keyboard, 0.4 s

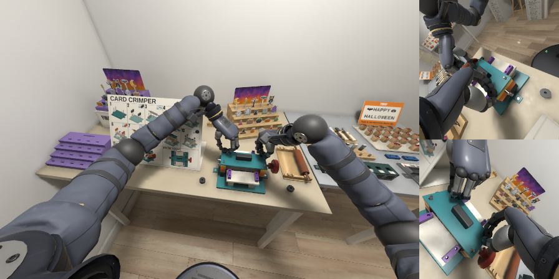R 207 407 372, 0 100 0, -23 0 97, 19, tips 14 28 124, 23 61 124, 6 64 125, -9 40 58, -21 40 53. L 63 408 395, 0 100 0, -86 0 50, 19, tips 15 -29 124, 23 -65 125, 6 -62 124, -10 -40 58, -22 -40 53. Base. Camera 521, 0 67 74, 100 0 0

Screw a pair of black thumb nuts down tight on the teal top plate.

R> f1 q23 z8 thumb 0 -5 -1 index 0 4 0 middle 0 5 -1 ring 0 -1 1 L> q23 z8 thumb 1 4 0 index 0 -3 0 middle 0 -5 0 ring 0 1 1
